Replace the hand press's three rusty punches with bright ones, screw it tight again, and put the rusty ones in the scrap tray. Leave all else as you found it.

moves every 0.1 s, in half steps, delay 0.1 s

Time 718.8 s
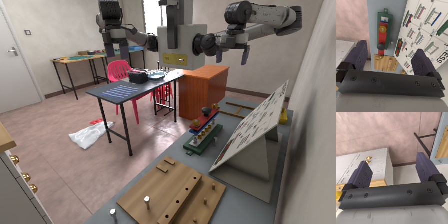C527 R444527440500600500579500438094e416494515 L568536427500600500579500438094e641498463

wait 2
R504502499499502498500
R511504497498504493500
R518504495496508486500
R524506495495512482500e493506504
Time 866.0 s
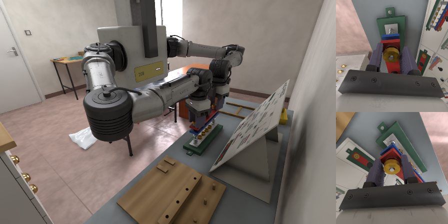C527 R528586388500600500441500581038e467541333 L556586424500600500574500433038e596539495

R500500500500388500500e502484499 L500500500500388500500
R500500500500388500500 L500500500500388500500
R500498500500390500500 L500500500500390500500
R500500500500390500500 L500500500500390500500e498508499
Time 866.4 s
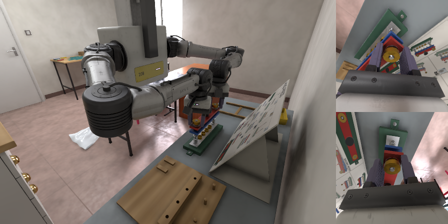C527 R528586388500600500402500521038e467539332 L556586424500600500600500500038e596541495

R500500500500388500500 L500500500500388500500
R500500500500388500500 L500500500500388500500
R500500500500388500500e502484499 L500502500500388500500
R500500500500388500500 L500500500500388500500
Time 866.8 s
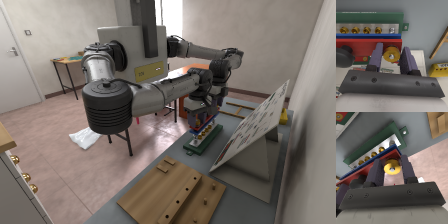C527 R528586388500600500419500442038e467537332 L556586424500600500567500574038e595543495

R500498500500390500500 L500500500500390500500e498510499
R500500500500388500500 L500500500500390500500
R500500500500388500500 L500500500500388500500
R500500500500396500500 L500500500500396500500
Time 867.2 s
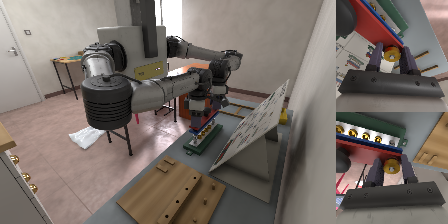C527 R528586388500600500489500401038e468534332 L556586424500600500490500600038e595546495

R500500500500436500500 L500500500500434500500
R500500500500476500500
hold
R500500500502500501462 L498500499500500500462
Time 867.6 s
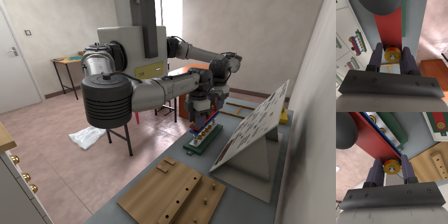C527 R528586388500600500539500408038e468533332 L556586424500600500443500582038e594549495

hold
R500500500500502500500 L500500500
hold
hold
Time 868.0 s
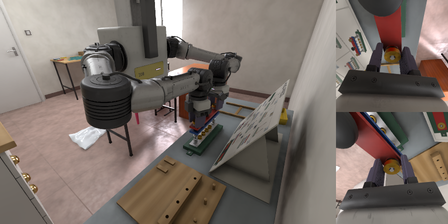C527 R528586387500600500538500408033e468534332 L556586424500600500443500582033e594549495

hold
hold
hold
R500500500500546500500e500496500 L501500498500548500500
R500500500500592500500 L501500498500594500500
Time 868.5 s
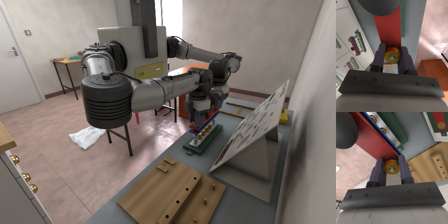C527 R527586388500600500534500406029e468534332 L555586424500600500447500585029e594549495

R500500500500610500500 L501500498500610500500
R500500500500612500500 L501500498500612500500e505478497
R500500500500612500500 L501500498500612500500
R500500500500612500500 L502500501500612500500
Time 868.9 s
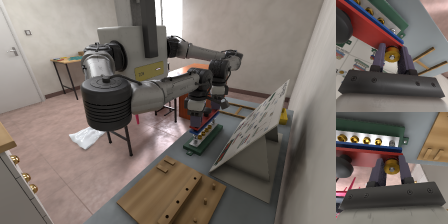C527 R527586387500600500455500411029e468535332 L555586424500600500525500597029e595545495

R500500500500612500500e501506502 L502500501500614500500
R500500500500612500500 L502500501500614500500
R502500501500612500500 L502500501500612500500
R502500501500612500500 L502500501500612500500
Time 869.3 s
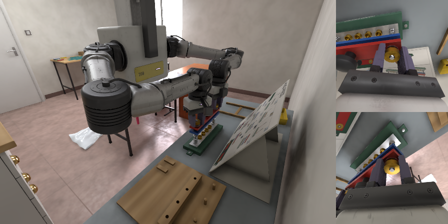C527 R527586387501600500403501474029e467537332 L555586424500600500589500545029e596542495

R502500501500610500500 L502500501500612500500
R502500501500610500500e501508502 L502500501500610500500e503480497
R502500501500612500500 L502500501500610500500
R502500501500612500500 L502500501500612500500
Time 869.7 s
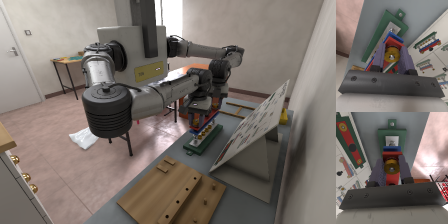C527 R527586387500600500416500554029e467540332 L555586424500600500593500465029e596539495

R502500501500612500500 L502500501500612500500
R502500501500612500500 L502500501500612500500
R502500501500612500500e499510502 L502500501500612500500
R502500501500610500500 L502500499500610500500
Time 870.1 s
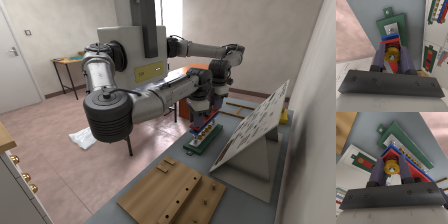C527 R527586388500600500495500600029e467544333 L555586424500600500526500403029e596536495

R502500501500612500500 L502500499500612500500
R502500501500612500500 L502500499500612500500e501482496
R502500501500612500500 L502500499500612500500
R502500501500612500500e499512502 L502500499500612500500
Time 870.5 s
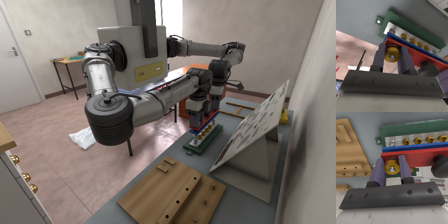C527 R527586388500600500563500578029e467546333 L555586424500600500455500411029e597534494

R502500501500612500500 L502500499500612500500
R502500501500610500500 L502500499500612500500
R502500501500610500500 L502500499500610500500
R502500501500604500510 L502500499500604500510
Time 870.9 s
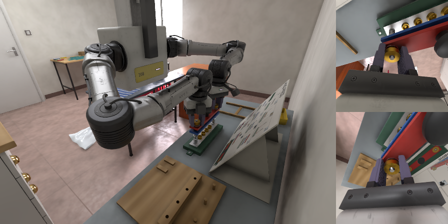C527 R527586388500600500600500506029e466549334 L555586424500600500403500474029e597532494

R502500501500566500509 L502500499500566500509
hold
hold
R500500500500500500500
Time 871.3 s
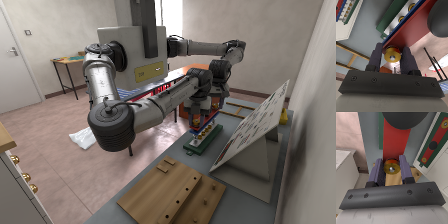C527 R528586388500600500594500467036e466552335 L556586424500600500401500513038e597532494

hold
hold
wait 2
R500500500500454500500e501486496 L500500500500454500500e500496500
R500500500500406500500 L500500500500408500500
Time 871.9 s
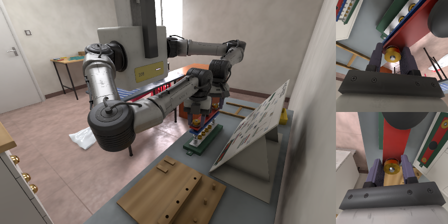C527 R528586388500600500594500467038e466552335 L556586424500600500401500513038e597532494

R501500498500390500500 L500500500500390500500
R500500500500390500500 L500500500500388500500
R500500500500388500500 L500500500500388500500
R500500500500388500500e503478497 L500500500500388500500
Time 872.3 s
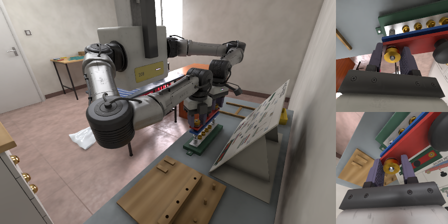C527 R528586388500600500592500540038e467549334 L556586424500600500419500442038e597533494

R500500500500390500500 L500500500500390500500
R500500500500388500500 L500500500500388500500e499506502
R500500500500388500500 L500502500500388500500
R500500500500388500500 L500500500500388500500
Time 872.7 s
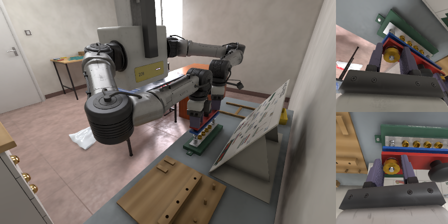C527 R528586388500600500531500595038e467545333 L556586424500600500489500401038e597535495

R500500500499388502500 L500500500502388501500
R500500500499388502500 L500500500500388500500e500504500
R500500500500390500500 L500500500500390500500
R500500500502390501500 L500500500500390500500
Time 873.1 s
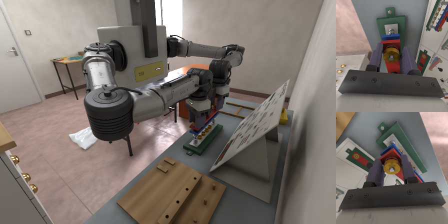C527 R528586388500600500450500587038e467542333 L556586424500600500567500426038e596538495

R500500500502388501500e502482499 L500500500500388500500
R500500500500388500500 L500500500500388500500
R500498500500388500500 L500500500500388500500
R500500500500390500500 L500502500500390500500
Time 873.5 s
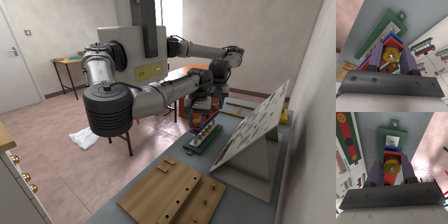C527 R528586388500600500402500521038e468539332 L556586424500600500600500500038e596540495

R500500500500390500500 L500500500500390500500
R500500500500388500500 L500500500500388500500e498508499
R500500500502388501500 L500500500500388500500
R500500500502388501500e501484498 L500500500500390500500
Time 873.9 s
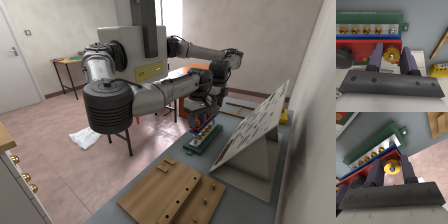C527 R528586388500600500419500441038e468537332 L556586424500600500567500574038e595543495

R500500500501390498500 L498500499500390500500
R500500500500390500500 L498500499500388500500
R500500500500388500500 L500500500500388500500
R500498500500396500500 L502500501500396500500e498510501
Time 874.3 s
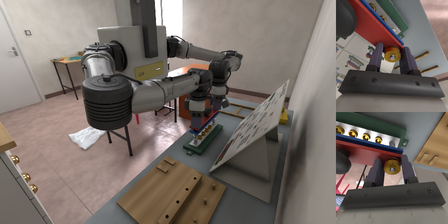C527 R527586388500600500489500401038e468534332 L556586424500600500490500599038e595547495

R500500500500436500500 L500500500500436500500
R500500500500476500500 L500500500500478500500
hold
R500500500500500500462 L500500500500500500462
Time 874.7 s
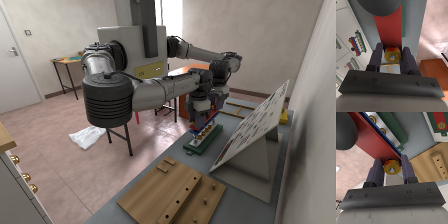C527 R528586388500600500539500408038e468533332 L556586424500600500443500582038e594548495

hold
hold
hold
hold
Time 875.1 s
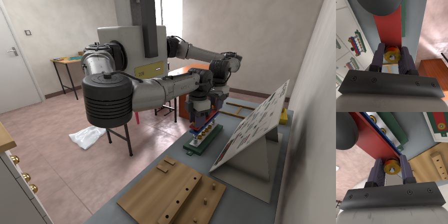C527 R528586388500600500539500408030e468533332 L556586424500600500443500582030e594548495

hold
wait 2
R500500500500548500500 L501500498498546499500
R500500500500594500500e500502500 L501500498498592499500
R500500500500610500500 L501500498500610500500
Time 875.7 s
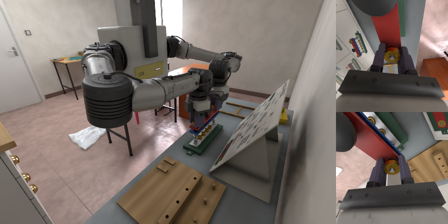C527 R528586388500600500526500403029e468534332 L556586424500600500455500589029e594548495

R500500500500612500500 L501500498500612500500
R500500500500612500500 L501500498500612500500e506480502
R500500500500612500500 L500500500500612500500
R499500502500612500500 L500500500500612500500
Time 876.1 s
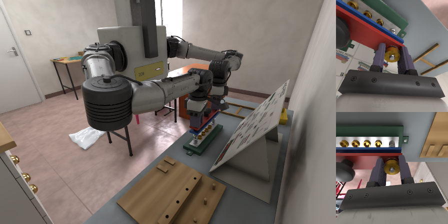C527 R528586387500600500446500416029e468535332 L556586424500600500535500594029e595545495

R499500502500610500500 L500500500499612502500
R499500502500612500500 L500500500499612502500
R501500502498612499500e503508503 L500500500500612500500
R501500502498612499500 L502500501500612500500
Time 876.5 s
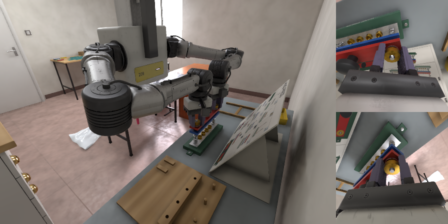C527 R527586387500600500401500484029e467538332 L555586424500600500593500536029e596542495

R501500502500610500500 L502500501500612500500e502482499
R501500502500612500500 L502500501500612500500
R501500502500612500500 L502500501500610500500
R502500501500612500500e501508502 L502500501500612500500
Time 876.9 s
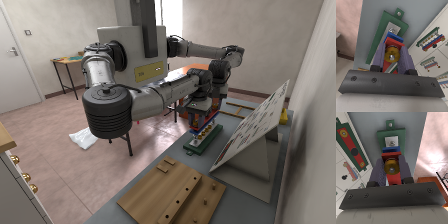C527 R527586387500600500422500563029e467541332 L555586424500600500589500455029e596539495

R504500501500610500500 L502500501500612500500
R504500501500612500500 L504500501500612500500
R504500501500612500500 L504500501500612500500e502484501
R504500501500612500500 L504500499500612500500
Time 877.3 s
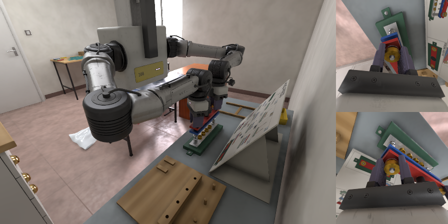C527 R527586388500600500494500600029e467543333 L555586424500600500526500403029e596537495

R504500499500612500500 L504500499500610500500
R502500499500612500500 L504500499500610500500
R502500499500608500500e501512504 L504500499500608500500
R502500499500500500500 L502500499500500500500
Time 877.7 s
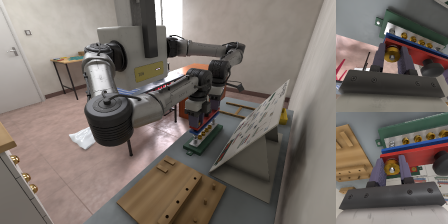C527 R527586388500600500570500571029e466547334 L555587424500600500447500415029e597534494

hold
hold
hold
hold
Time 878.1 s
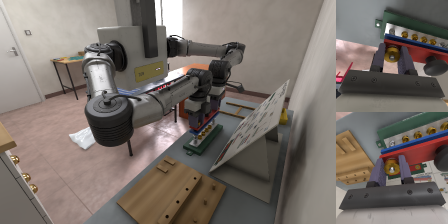C527 R527586388500600500571500570029e466547333 L555587424500600500446500416029e597535494

R500500500500500500500 L500500500500500500500
R500500500500514500500 L500500500500514500500
R500500500500532500500 L500500500500532500500
R500500500500544500500 L500500500500544500500
R500500500500542500500 L500500500500544500500
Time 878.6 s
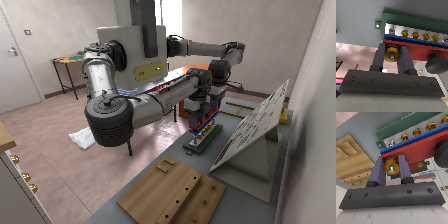C527 R527586388500600500580500560029e466547334 L555587424500600500435500424029e597534494

R500500500500528500500 L500500500500530500500
R500500500500514500500
hold
hold
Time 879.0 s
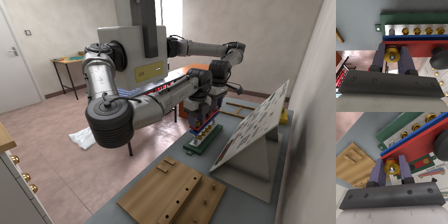C527 R527586388500600500588500548030e466548334 L555587424500600500424500435030e597534494

R501500498500504500516 L500500500500504500516
hold
hold
hold
hold
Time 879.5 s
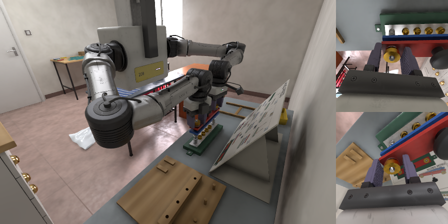C527 R527586387500600500588500547046e466548334 L555587424500600500424500436046e597534494

R499500502
hold
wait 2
R500474500 L500474500
R499448498 L501448504
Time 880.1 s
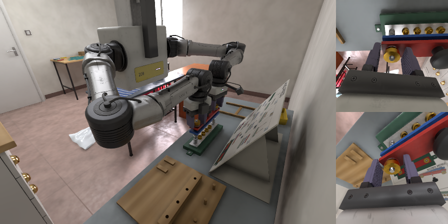C527 R527586388500600500589500547046e466548334 L555586424500600500423500436046e597534494

R486428492 L503426518
R465420486e475440478 L504418537e509448534
R443424481e451428469 L502426559
R428436475e437442473 L503438576
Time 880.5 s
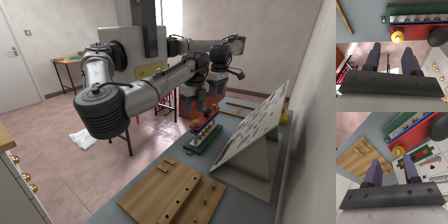C527 R522570385501600500588499547046e464540331 L556570429500600500423500436046e598526498

R422444473 L503442582
R424446476 L504446580
R439458480 L504458564
R458470486 L504470545
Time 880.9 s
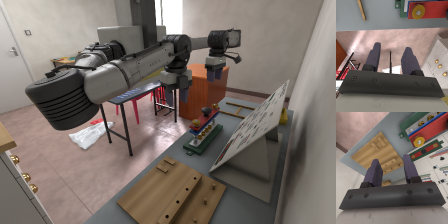C527 R506558380501600500588499547046e449529326 L557558446500600500423500436046e598518515

R479484492 L502484523
hold
hold
hold
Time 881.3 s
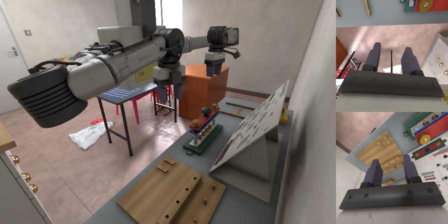C527 R502555379500600500588500547046e443527325 L557555451500600500423500436046e597517522

hold
hold
hold
hold
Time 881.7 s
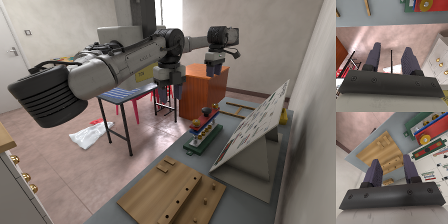C527 R502555379500600500588500547046e443527325 L557555451500600500423500436046e597517521

hold
hold
hold
hold
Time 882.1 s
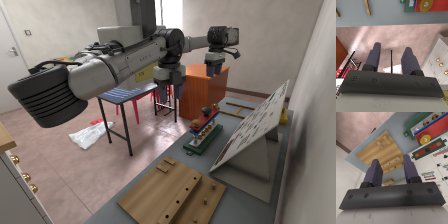C527 R502555379500600500588500547046e443527325 L557555451500600500423500436046e597517521

done
